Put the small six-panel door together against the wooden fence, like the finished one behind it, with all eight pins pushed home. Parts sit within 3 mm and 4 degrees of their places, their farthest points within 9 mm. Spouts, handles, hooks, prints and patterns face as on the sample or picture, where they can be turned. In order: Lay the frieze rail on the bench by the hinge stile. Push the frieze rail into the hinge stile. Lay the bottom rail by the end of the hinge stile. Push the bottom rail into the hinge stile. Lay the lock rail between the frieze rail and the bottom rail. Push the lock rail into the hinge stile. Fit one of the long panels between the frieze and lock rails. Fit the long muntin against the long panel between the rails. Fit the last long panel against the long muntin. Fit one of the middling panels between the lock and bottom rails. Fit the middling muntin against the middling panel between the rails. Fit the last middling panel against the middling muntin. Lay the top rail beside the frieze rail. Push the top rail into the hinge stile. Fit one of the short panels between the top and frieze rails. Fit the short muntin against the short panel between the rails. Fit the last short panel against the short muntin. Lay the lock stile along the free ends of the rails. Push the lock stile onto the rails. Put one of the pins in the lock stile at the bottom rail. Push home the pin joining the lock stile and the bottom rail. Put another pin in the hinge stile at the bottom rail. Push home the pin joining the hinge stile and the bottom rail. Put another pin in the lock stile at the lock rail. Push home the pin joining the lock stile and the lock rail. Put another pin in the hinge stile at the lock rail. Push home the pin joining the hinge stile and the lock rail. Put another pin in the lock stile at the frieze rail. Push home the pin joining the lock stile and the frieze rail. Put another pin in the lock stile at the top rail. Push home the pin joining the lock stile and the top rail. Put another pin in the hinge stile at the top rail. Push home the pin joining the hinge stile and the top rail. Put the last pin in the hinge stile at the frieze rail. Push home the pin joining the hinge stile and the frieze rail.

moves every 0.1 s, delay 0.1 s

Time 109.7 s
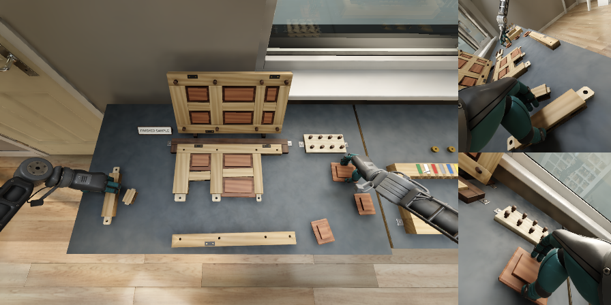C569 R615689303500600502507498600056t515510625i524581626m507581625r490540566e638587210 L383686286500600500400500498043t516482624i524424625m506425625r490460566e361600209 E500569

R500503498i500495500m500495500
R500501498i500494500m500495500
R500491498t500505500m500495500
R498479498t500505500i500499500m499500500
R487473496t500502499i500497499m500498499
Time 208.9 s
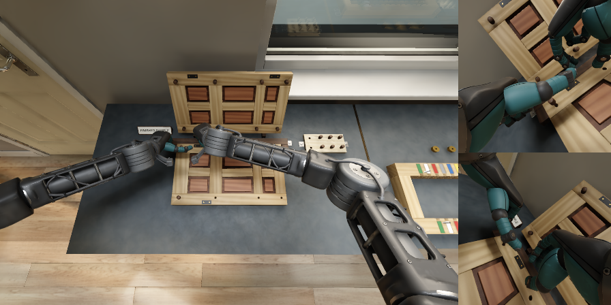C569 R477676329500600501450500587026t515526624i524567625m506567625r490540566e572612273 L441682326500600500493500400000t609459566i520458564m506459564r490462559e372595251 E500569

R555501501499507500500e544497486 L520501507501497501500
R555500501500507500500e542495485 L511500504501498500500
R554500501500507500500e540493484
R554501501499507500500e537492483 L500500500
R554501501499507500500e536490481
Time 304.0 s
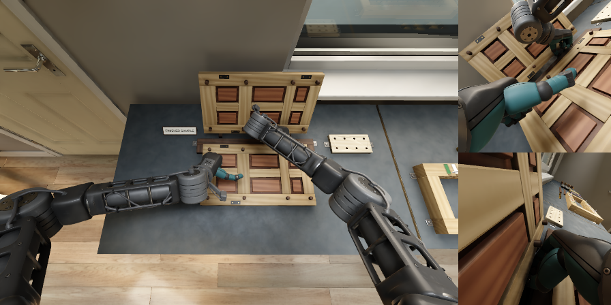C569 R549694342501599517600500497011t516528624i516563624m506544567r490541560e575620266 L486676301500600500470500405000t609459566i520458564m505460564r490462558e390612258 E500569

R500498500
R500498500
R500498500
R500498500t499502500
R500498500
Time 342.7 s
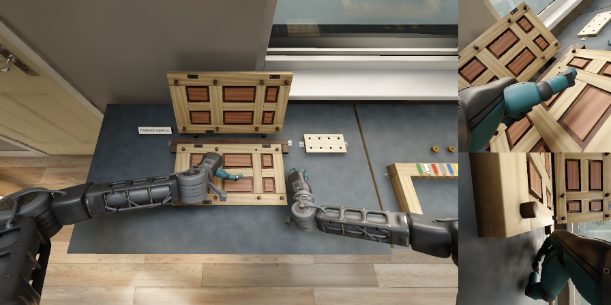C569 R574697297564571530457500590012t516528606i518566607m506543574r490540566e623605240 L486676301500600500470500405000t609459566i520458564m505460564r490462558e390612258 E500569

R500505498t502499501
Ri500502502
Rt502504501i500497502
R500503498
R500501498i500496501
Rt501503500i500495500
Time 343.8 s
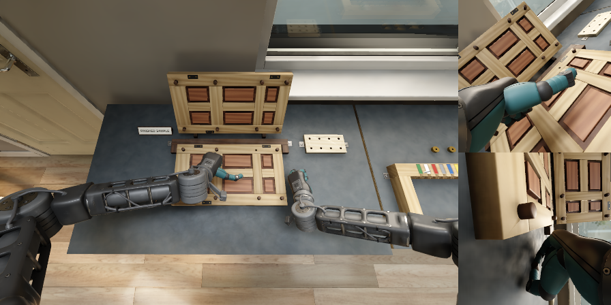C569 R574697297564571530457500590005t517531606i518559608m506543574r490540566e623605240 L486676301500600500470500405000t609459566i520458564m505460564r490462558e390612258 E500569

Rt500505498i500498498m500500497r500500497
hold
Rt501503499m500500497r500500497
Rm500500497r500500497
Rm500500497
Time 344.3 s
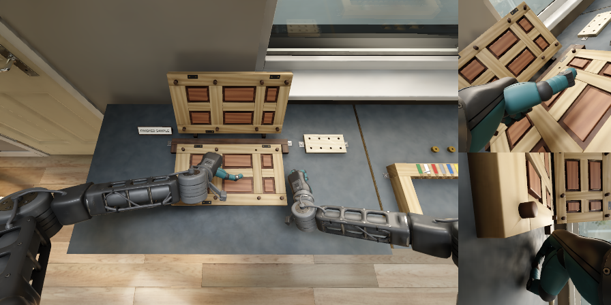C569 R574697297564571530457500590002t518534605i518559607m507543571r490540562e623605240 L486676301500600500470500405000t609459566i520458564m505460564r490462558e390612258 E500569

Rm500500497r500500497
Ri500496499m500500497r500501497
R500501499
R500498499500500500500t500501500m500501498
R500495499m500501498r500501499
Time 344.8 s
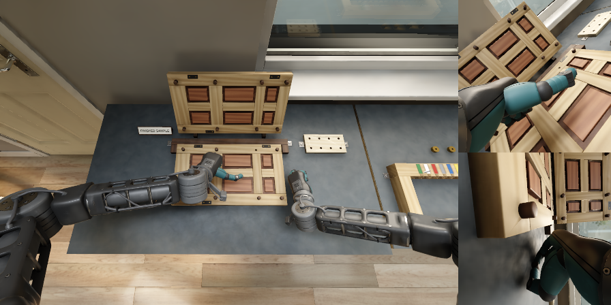C569 R574697296564571530457500590002t518534605i518559607m507544566r490541558e623605240 L486676301500600500470500405000t609459566i520458564m505460564r490462558e390612258 E500569

R501492500
R501491500t500500499i501498499m500500501r500500501
R500489500
R499488500m500500502r500499502e504492501
R500486500t500501500i500498499m500500502
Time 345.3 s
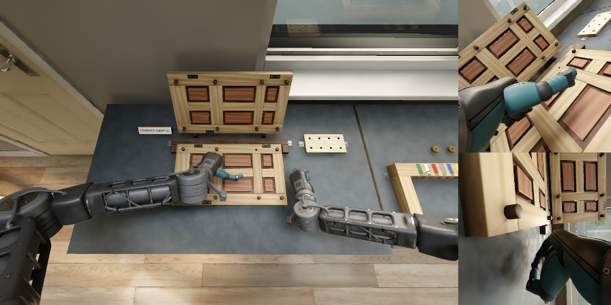C569 R574692296564571530457500590003t518533606i519558607m507544566r490542559e624603239 L486676301500600500470500405000t609459566i520458564m505460564r490462558e390612258 E500569

R501485501
R500490499
hold
hold
hold
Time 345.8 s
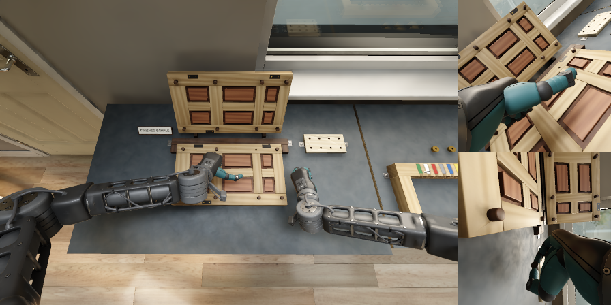C569 R574687296564571530457500590003t518533606i518558607m507544568r490541560e626600239 L486676301500600500470500404000t609459566i520458564m505460564r490462558e390612258 E500569

R500491501
R500481501
R498478502500502502500
R495481504499504506500
R490487508498507510500
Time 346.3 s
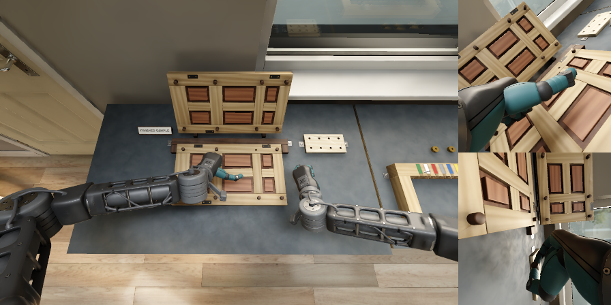C569 R573680297563572529459499591003t518533606i518558607m507544568r490541560e628597238 L486676301500600500470500405000t609459566i520458564m505460564r490462558e390612258 E500569

R486493511498509513500
R484497512498510515500
R484498512497511516500e495500510
R485499512497511516500
R484499512497511516500
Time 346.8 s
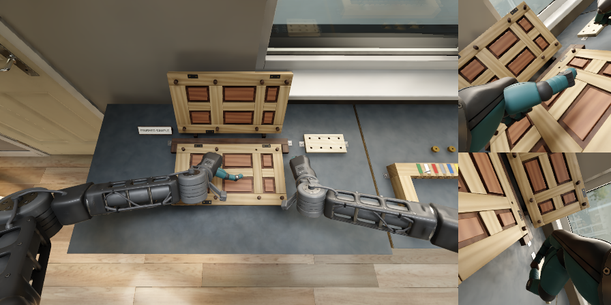C569 R565677302546588516476495597003t518533606i518558607m507544568r490541560e627597241 L486676301500600500470500405000t609459566i520458564m505460564r490462558e390612258 E500569

R484499512498511516500
R485499512498511516500
R485499512499511516500
R485499512499511516500
R484500511500511516500
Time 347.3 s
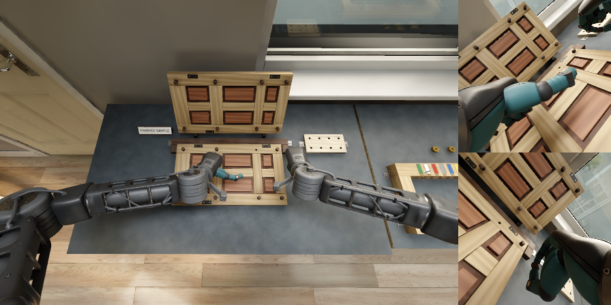C569 R556677308520598506499494600003t518533606i518558607m507544568r490541560e624598244 L486676301500600500470500405000t609459566i520458564m505460564r490462558e390612258 E500569

R484500511501511516500
R485500511502511516500e497504502
R485500510502511517500
R485500510503511516500
R484501510504511516500
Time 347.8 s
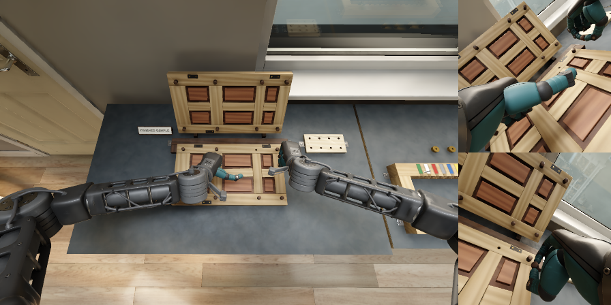C569 R546677314491599507521495598003t518533606i518558607m507544568r490541560e622601245 L486676301500600500470500405000t609459566i520458564m505460564r490462558e390612258 E500569

R484501510505511516500
R485501510506511515500
R484500510506510515500
R484501509506510515500
R484501509507511515500e490514499
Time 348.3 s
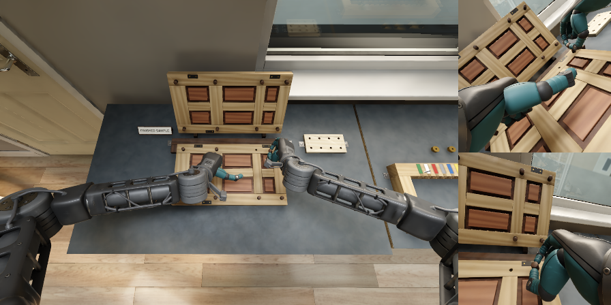C569 R537677321466592521542495591003t518533606i518558607m507544568r490541560e619608244 L486676301500600500470500405000t609459566i520458564m505460564r490462558e390612258 E500569

R484501509507512515500
R483501509507511515500
R484502509506511514500
R486507508506510513500
R488511507505508511500
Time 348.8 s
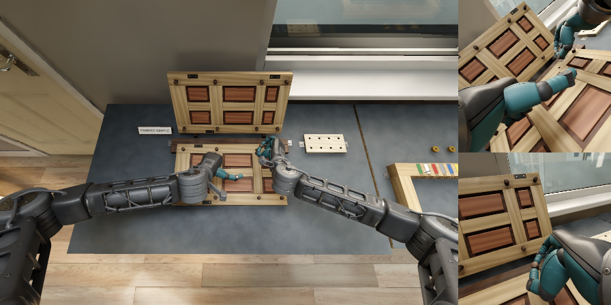C569 R528678326450576540561498579003t518533606i518558607m507544568r490541560e613617242 L486676301500600500470500405000t609459566i520458564m505460564r490462558e390612258 E500569

R492516504503504506500
R497517501501502502500
R500511500
hold
hold
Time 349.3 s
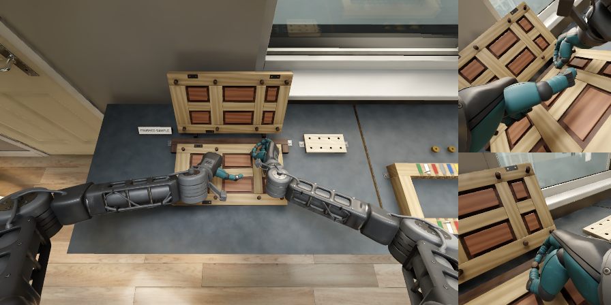C569 R525684328446571546566500576003t518533606i518558607m507544568r490541560e607623240 L486676301500600500470500405000t609459566i520458564m505460564r490462558e390612258 E500569

R501500500
L499500502
R500500500500498500500 L497501512500497500500
R500500501500496500500e504495503 L495502524500495500500
R501500501500496500500e505494503 L495502531500494500500
R501500501500496500500 L493502534500493500500
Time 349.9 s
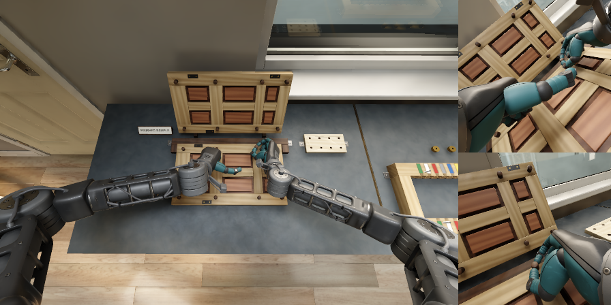C569 R525684328445571544563500578003t518533606i518558607m507544568r490541560e608622241 L484677307500600499475499403000t609459566i520458564m505460564r490462558e391612259 E500569

R500501500500496500500 L492502533500493500500
R501501500500496500500 L493502532501493500500
R501500500500496500500 L494502529501494500500e509498508
R501499500500496500500 L496502523500495500500e507497508
R500500501500496500500 L497501513500497500500
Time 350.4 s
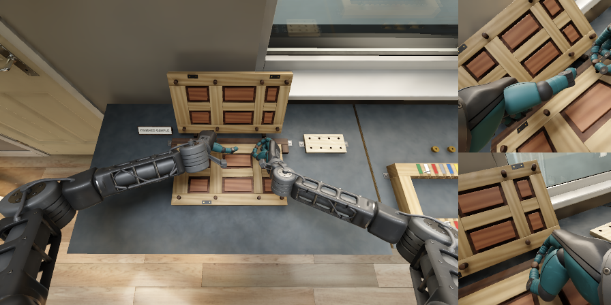C569 R525685328442571540557500582003t518533606i518558607m507544568r490541560e610620241 L481678324500600500487500401000t609459566i520458564m505460564r490462558e395611263 E500569

R500501500500496500500
R501501500500497500500
R501501500500496500500
R501500500500496500500
R500500500500496500500
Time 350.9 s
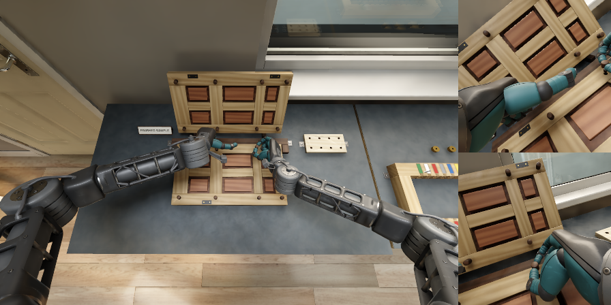C569 R526685328439571536551500586003t518533606i518558607m507544568r490541560e611619241 L481678326500600500489500401000t609459566i520458564m505460564r490462558e396611264 E500569

R500500500500496500500 L500500500
R500500501500496500500
R501500501500496500500
R501500500500496500500
R501500500500496500500
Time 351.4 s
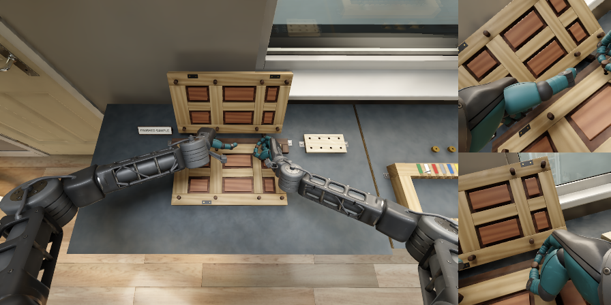C569 R526685328437571531544500590003t518533606i518558607m507544568r490541560e613617242 L481678326500600500489500401000t609459566i520458564m505460564r490462558e396611264 E500569

R500500500500496500500
R500500501500496500500
R500500501500496500500
R500500500500496500500
R501501500500497500500
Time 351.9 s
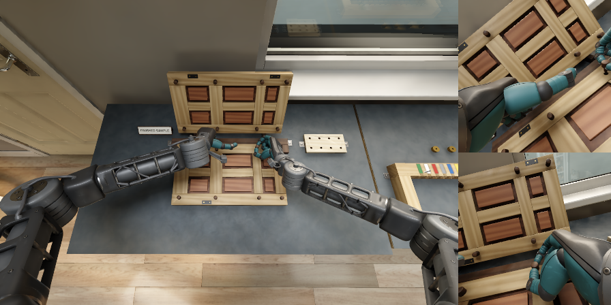C569 R526685328434571527538500593003t518533606i518558607m507544568r490541560e614615242 L481678326500600500489500401000t609459566i520458564m505460564r490462558e396611264 E500569

R501501500500497500500
R501500500500496500500
R501500501500496500500
R500500501500496500500
R500500500500496500500
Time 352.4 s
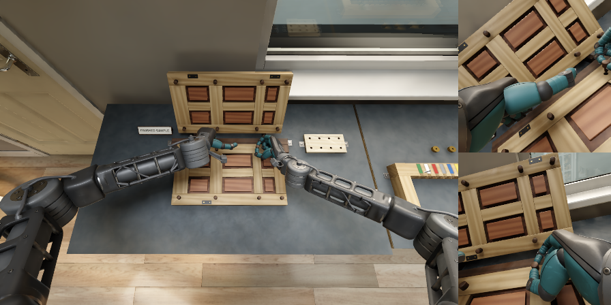C569 R526685328433571522531500595003t518533606i518558607m507544568r490541560e615614243 L481678326500600500489500401000t609459566i520458564m505460564r490462558e396611264 E500569

R500500500500496500500
hold
hold
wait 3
L499500500
hold
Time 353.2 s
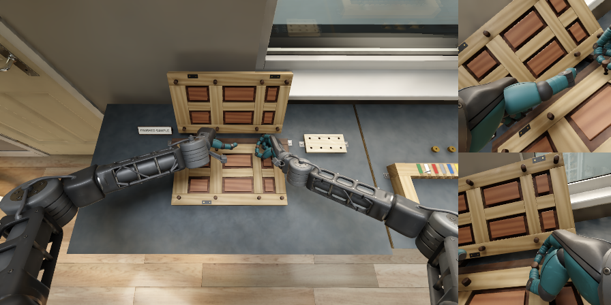C569 R526685328432571519527500596003t518533606i518558607m507544568r490541560e615613243 L481678326500600500489500401000t609459566i520458564m505460564r490462558e396611264 E500569

hold
hold
R500502501499500500500
R500504501
R500504501
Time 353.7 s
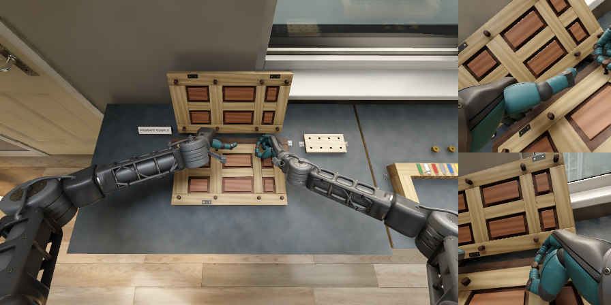C569 R526686328432571519527501596003t518533606i518558607m507544568r490541560e615613244 L480678326500600500489500401000t609459566i520458564m505460564r490462558e396611264 E500569

R499504500
R500504500e498500502
R500504500
hold
L500500500
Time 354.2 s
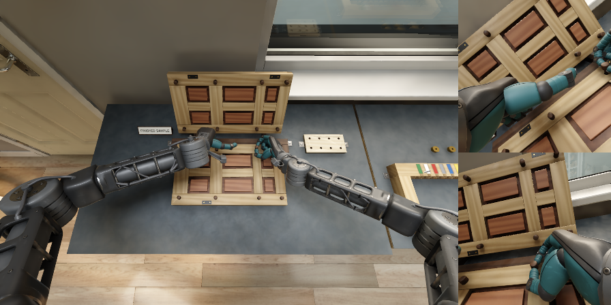C569 R526688328432571519527501596003t518533606i519558607m507544568r490541560e614613244 L480678326500600500489500401000t609459566i520458564m505460564r490462558e396611264 E500569

hold
hold
R500500499t499503498i500497499
R501500499t499504498i500496499m500500498r500501499
Rt500504498i501495499m500500497r500501498
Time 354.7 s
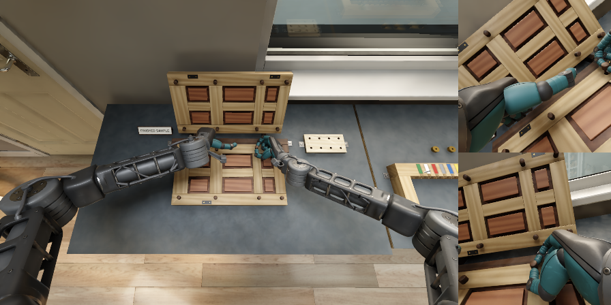C569 R526688328432571519527501596002t518534606i518558607m507544568r490541560e614614244 L480678326500600500489500401000t609459566i520458564m505460564r490462558e396611264 E500569

Rt500504498r500501498
R500502499m500500497r500501498
R501503499m500501498
R501503499t501505498i501495498r500501498
R501503498t501506498i501494497
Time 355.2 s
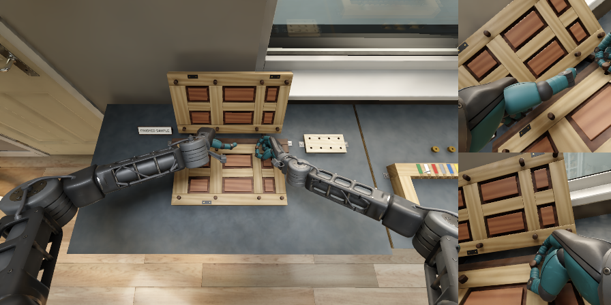C569 R526688328432571519527501596002t517535605i519557608m507545563r490543557e614614244 L480678326500600500489500401000t609459566i520458564m505460564r490462558e396611264 E500569

Rt501507497i501493496
Rt500508497i501492496
Rt500509496i501491496
Rt501510495i502490495
Rt501507497i502493497
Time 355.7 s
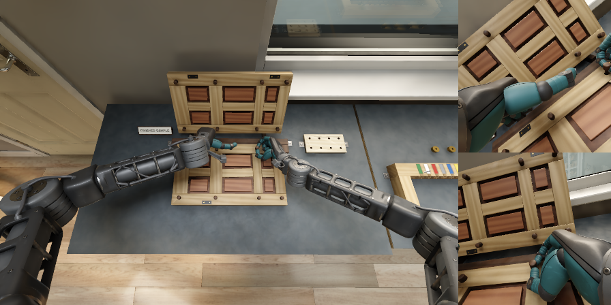C569 R526688328432571519527500596001t517535605i519557607m507545563r490543555e614614243 L480678326500600500489500401000t609459566i520458564m505460564r490462558e396611264 E500569

R500501500t500502499i500498499
R500500501t500499500i500501500
Rt500496501i499503500
Rt500494501i499505499
Rt500494502i499507500m500499505r500498504
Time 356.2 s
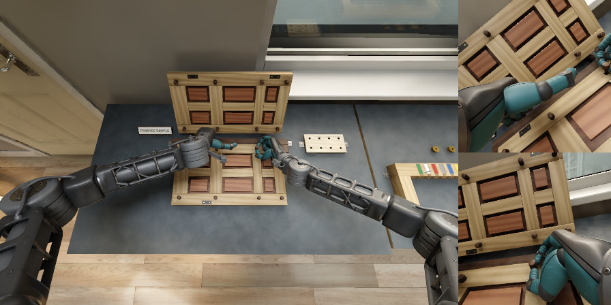C569 R527688328432571519527501596005t518532606i519559608m507545563r490543555e614614243 L480678326500600500489500401000t609459566i520458564m505460564r490462558e396611264 E500569

Rt500498500i499505500m500500506r500497506
Rm500500506r500497507
Rt500501499m500500505r500499506
Rm500499505r500500504
hold
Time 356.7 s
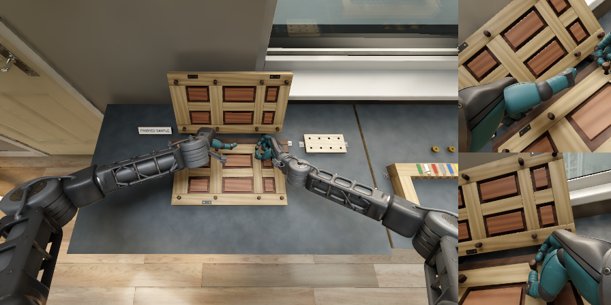C569 R527688328432571519527501596011t518529606i518565607m507544571r490540564e614614243 L480678326500600500489500401000t609459566i520458564m505460564r490462558e396611264 E500569

R501499500r500500501
R505494499r500500501
R509489498
R513486497
R515484496
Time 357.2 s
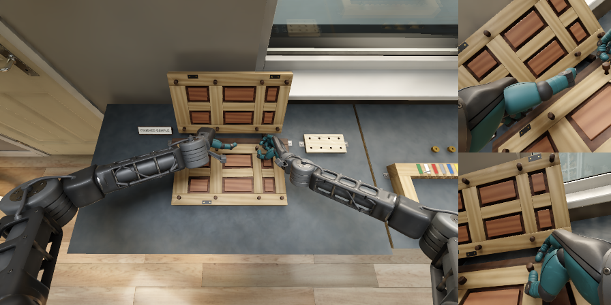C569 R529685327432571519527501596010t518529606i518565607m507544574r490540566e616612243 L480678326500600500489500401000t609459566i520458564m505460564r490462558e396611264 E500569

R521481493
R528479490500499499500
R534480485499498494500
R536484481498497489500e523463489
R534489480498495486500e519464491
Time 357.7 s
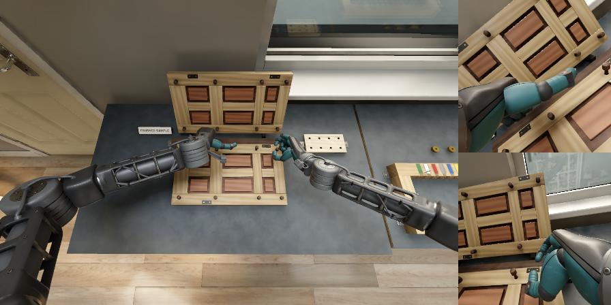C569 R543675321436575517526500597010t518529606i518565607m507544574r490540566e627601237 L480678326500600500489500401000t609459566i520458564m505460564r490462558e396611264 E500569

R531492480498494484500
R529494480497494483500
R529495480497494482500
R529496480498494482500
R529496480498494482500
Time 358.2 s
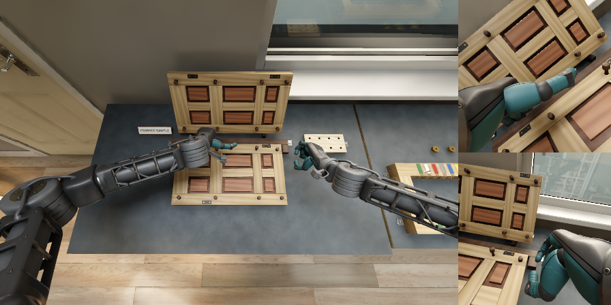C569 R561672310461592508515498599010t518529606i518565607m507544574r490540566e635585230 L480678326500600500489500401000t609459566i520458564m505460564r490462558e396611264 E500569

R529495480497494482500
R528495481497494483500
R526496482498495484500
R523497484498496486500
R518498488498496489500
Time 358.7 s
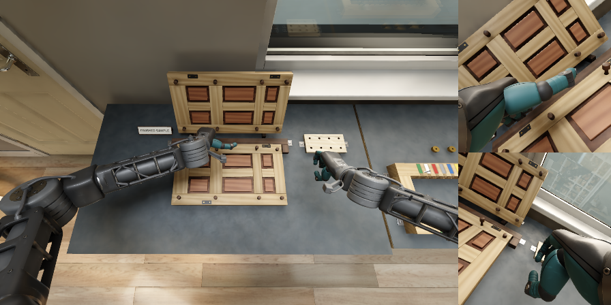C569 R577670299491600502504499600010t518529606i518565607m507544574r490540566e639577221 L480678326500600500489500401000t609459566i520458564m505460564r490462558e396611264 E500569

R512498492499497492500
R506499496
hold
hold
hold
L510501500500502500500
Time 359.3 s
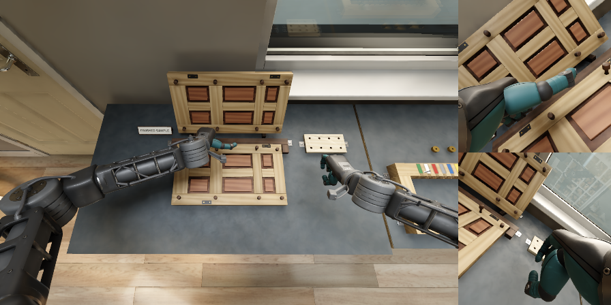C569 R581669296500600500501500600010t518529606i518565607m507544574r490540566e639575217 L480678326500600500489500401000t609459566i520458564m505460564r490462558e396611264 E500569

L522501500500504500500
L533502501500506500500
L539503501500507500500
L544503501500508500500e533504513
L547503501501509500500e535502514
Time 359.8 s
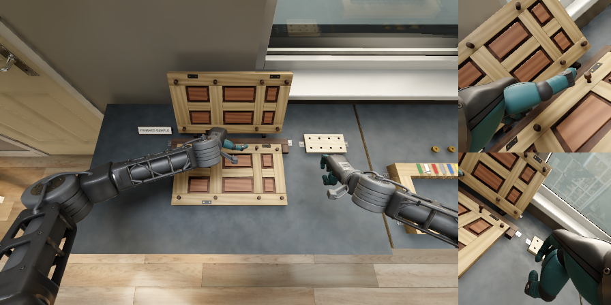C569 R581669296500600500501500600010t518529606i518565607m507544574r490540566e639575217 L493679327500600500481500402000t609459566i520458564m505460564r490462558e405613267 E500569

L548503502501509500500e537502512
L546504501500509500500e537502509
L542503501500508500500e534501507
L536503501500507500500e530500505
L527502500500505500500
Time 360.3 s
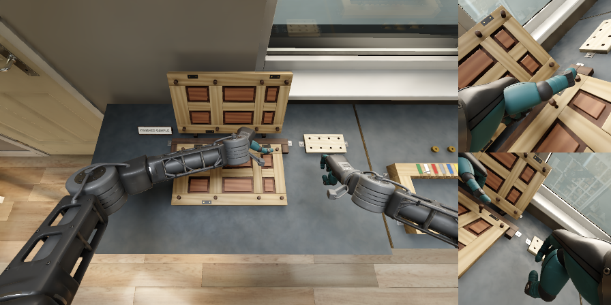C569 R581669296500600500501500600010t518529606i518565607m507544574r490540566e639575217 L517681327500600500465500406000t609459566i520458564m505460564r490462558e424614273 E500569

L518501500500503500500
L509501500
L503500500500501499500
hold
hold
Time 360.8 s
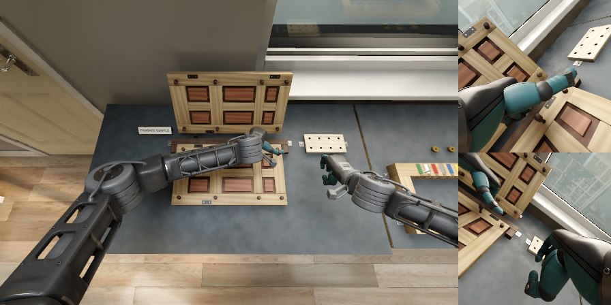C569 R581669296500600500501500600010t518529606i518565607m507544574r490540566e639575217 L526682327500600500460500408000t609459566i520458564m505460564r490462558e432614274 E500569

L501507491
L502513483
L501516484
L500516491
L499514496
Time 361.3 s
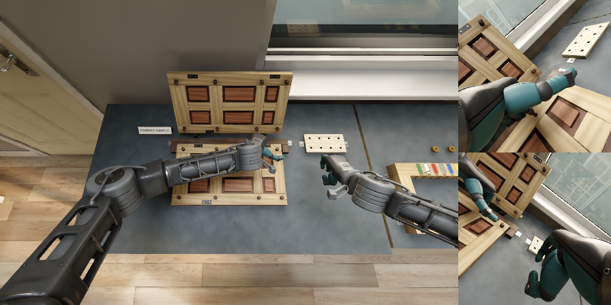C569 R581669296500600500501500600010t518529606i518565607m507544574r490540566e639575218 L527686322500600500460500408000t609459566i520458564m505460564r490462558e431617272 E500569

L499511498
L498513497m500499500
L497516496m501498500e502502499
L496518496
L496519497m501498502
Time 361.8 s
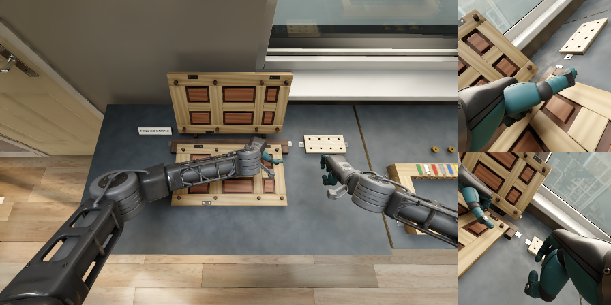C568 R581669296500600500501500600010t518529606i518565607m507544574r490540566e639575217 L527691321501600501460501409000t609459566i520458564m505460563r490462558e432619270 E500569

L496519495m500499503
L496517494m499499503
L495516495m498500504
Lm498500504
Lm498500504
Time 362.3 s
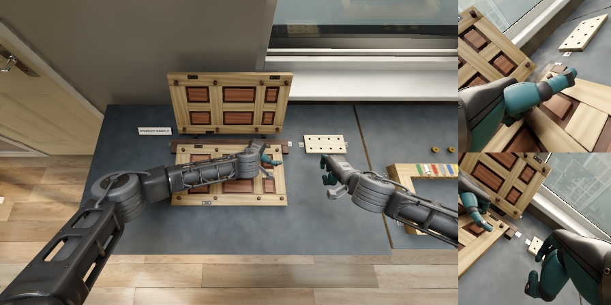C568 R581669296500600500501500600010t518529606i518565607m507544574r490540566e639576217 L527693321501600503460503409000t609459566i520458564m505460564r490462558e432620269 E500569

Lm499499503
Lm501499502
L498515494m502498500
L500515494m503497500
L498515492m503496499
L495515490
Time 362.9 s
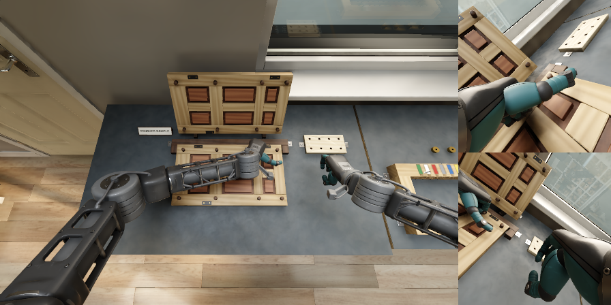C568 R581669296500600500501500600010t518529606i518565607m507544574r490540566e639576217 L527693321501600503460503408000t609459566i520458564m506460564r490462558e433620269 E500569

L493515491m499499501
L491515494m497502501
L491516496m497505501
L493516498m496505500
L495515498m497505500
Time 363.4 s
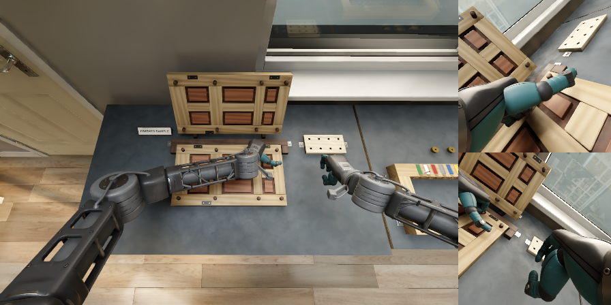C568 R581669296500600500501500600010t518529606i518565607m507544574r490540566e639575217 L526693321501600503459503409000t609459566i520458564m505460565r490462558e432620269 E500569

L496515496m499501499
L496515493m502497500
L495514491m504494502
L496510493m504493503
L497506496m503493503
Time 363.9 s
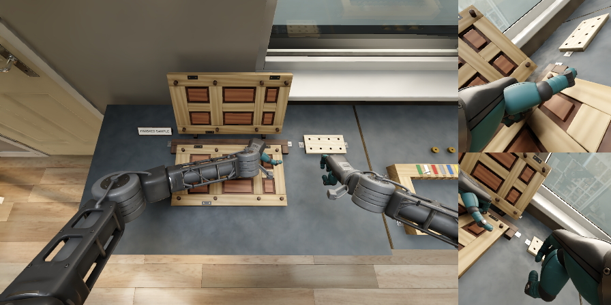C568 R581669296500600500501500600010t518529606i518565607m507544574r490540566e639576217 L527693322501600502460503409000t609459566i520458564m505461563r490462558e432620269 E500569

L498502500m501494503
L498497502m499497503
L499486503m497502502
L498474502m497507499e493489508
L489470500m499505498e482487508
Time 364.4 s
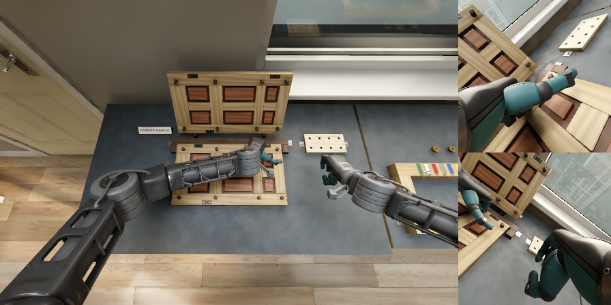C569 R581669296500600500501500600010t518529606i518565607m507544574r490540566e639575217 L526690321500600500460500408000t609459566i520458564m506455567r490462558e432619270 E500569

L479473499m500502498e474489505
L476482499e475492502
L480491500m501500499
L489497500
L496499500
